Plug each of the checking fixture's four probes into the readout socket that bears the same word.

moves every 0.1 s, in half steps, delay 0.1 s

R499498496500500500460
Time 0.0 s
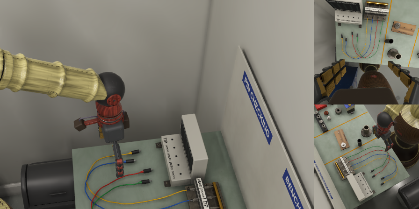C549 R478773437499600500531500405132e394653397

R501506502500500500460
R505522509500500500460
R513544521501502497500
R523564530502504495500
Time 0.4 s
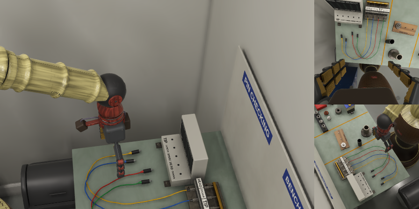C549 R479777439499600499531500405132e396653398

R527574537502504495500
R527580542502504495460
R527580543502504495460
R527580543502504493460
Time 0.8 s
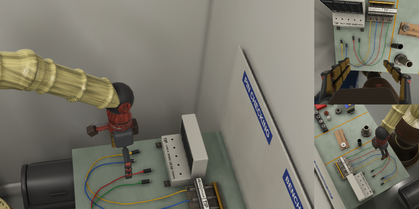C549 R485794447502600500527499404105e408659406

R527580542504504492460
R527580542504506494460
R526582540504506494460
R526584538502506493460
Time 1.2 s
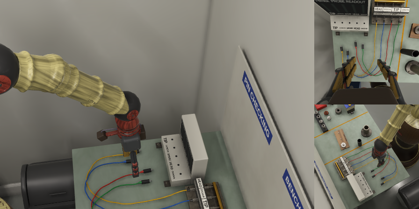C549 R491812457505600501523500403068e420667415

R522586533502504493460
R518584528504504492500
R512574517504504494500
R506554506
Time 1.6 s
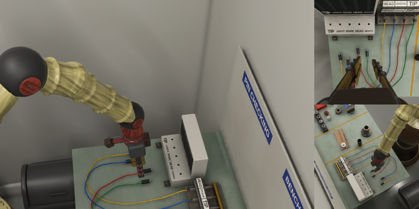C549 R496832464509600501520500402028e433681426

R502530499
hold
hold
hold
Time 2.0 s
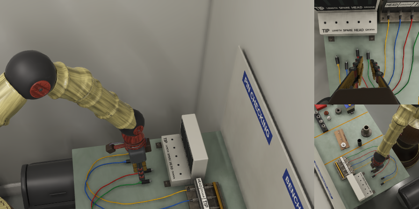C549 R496837464510599502519500402024e435683428

hold
hold
R499494496
hold
hold
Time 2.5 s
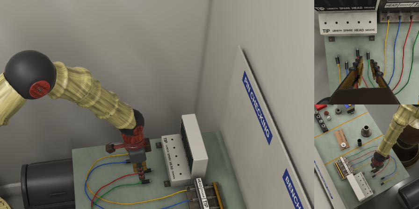C549 R496836464510599502519500402024e434683427

hold
R499498498
R502506495
R505518490
R503532490
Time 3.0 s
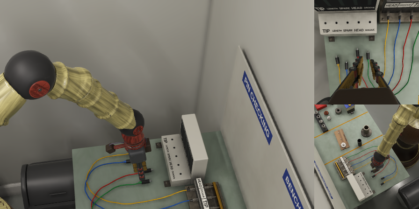C549 R496837464510599502519500402024e435683427

R500542494
R499540496
R499528498
R497514497
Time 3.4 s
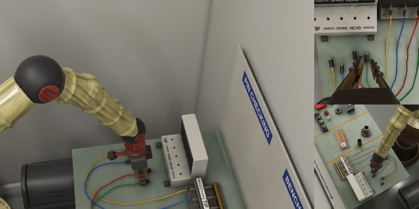C549 R497845463510600502519500402024e439689429

R497506499
hold
R499498498
R499498498500502500476
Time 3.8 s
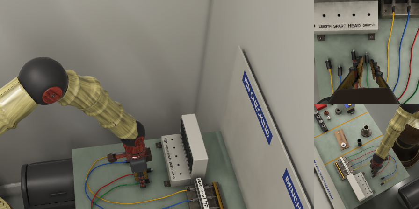C549 R497848463510599502520500402024e440690430

hold
hold
hold
hold
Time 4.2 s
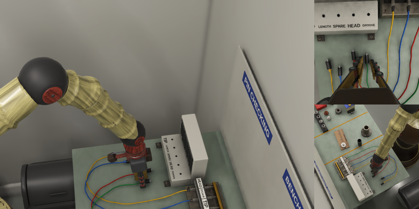C549 R497848463510600502519500402023e440690430

hold
R499496496
hold
hold
